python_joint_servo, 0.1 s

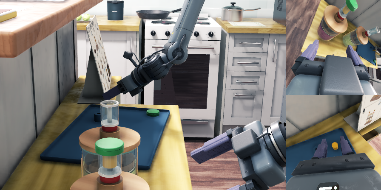R joints 36 55 -110 67 34 -32 -74, 474 -531 80, 77 -30 -56, -36 -93 0, 43. L joints -60 40 -11 121 15 -4 52, 234 281 183, 79 -22 -57, 5 -91 41, 94. Torso joints 651. Base. Camera 320 908 516, 3 -96 -29, -100 -3 1
right.servo_j([0.634, 0.963, -1.917, 1.169, 0.587, -0.560, -1.293])
right.gripper.move(0.043)
left.servo_j([-1.041, 0.701, -0.199, 2.108, 0.266, -0.064, 0.900])
left.gripper.move(0.094)
torso.move(0.651)
base.move(0.000, 0.000, 0.000)

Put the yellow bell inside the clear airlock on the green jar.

right.servo_j([0.604, 0.896, -1.905, 1.052, 0.574, -0.525, -1.252])
